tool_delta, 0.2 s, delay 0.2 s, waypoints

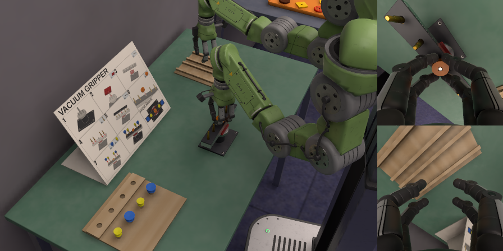R 67 1000 1390, 0 100 0, 38 0 -92, 43, tips 18 -30 146, 18 29 146, -18 30 146, -18 -29 146. L 113 1019 1048, 0 100 0, -39 0 92, 4, tips 19 9 146, 18 -10 146, -18 -8 146, -18 10 147. Base. Camera 1130, 0 71 70, 100 0 0

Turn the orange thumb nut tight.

R501500500500500499499t500500500i500500500m500500500r500501500 L499499500500501524496t499497499i500505498m500503499r500495497 B500500500
